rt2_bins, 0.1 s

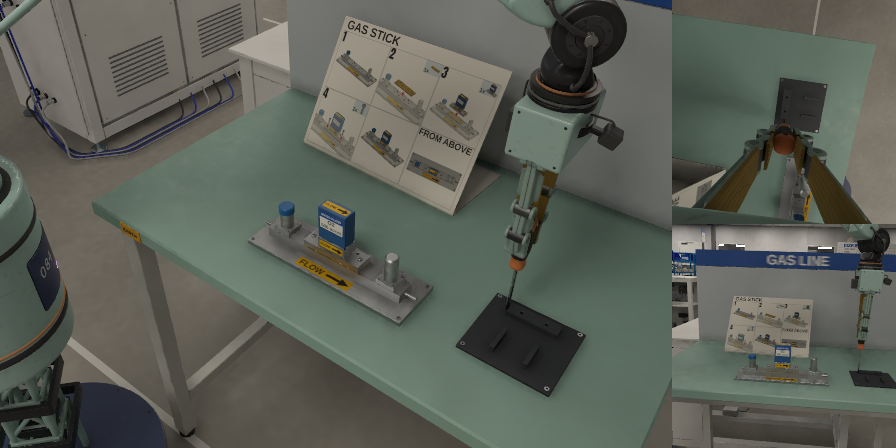R 921 -245 1056, -1 2 -100, -74 -67 0, 31. Camera 499 -927 1692, 14 76 -63, 98 -18 0

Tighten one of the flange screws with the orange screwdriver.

0 128 128 128 126 126 128 254
